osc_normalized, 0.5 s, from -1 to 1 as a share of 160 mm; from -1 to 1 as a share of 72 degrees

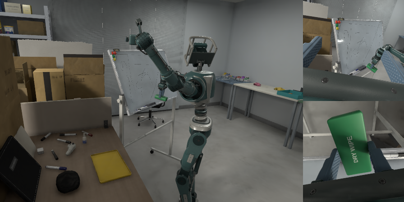R 359 -139 352, 14 -3 -99, 12 99 -1, 51. L 332 520 826, 49 -87 2, -87 -49 -4, 110. Base. Camera -85 1547 809, 29 -91 -28, -95 -31 4

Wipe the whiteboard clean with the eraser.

[0.470, 0.153, 0.542, -0.048, -0.231, -0.041, 0.26, 0.000, 0.000, 0.000, 0.000, 0.000, 0.000, -1.00, 0.000, 0.000, 0.000]
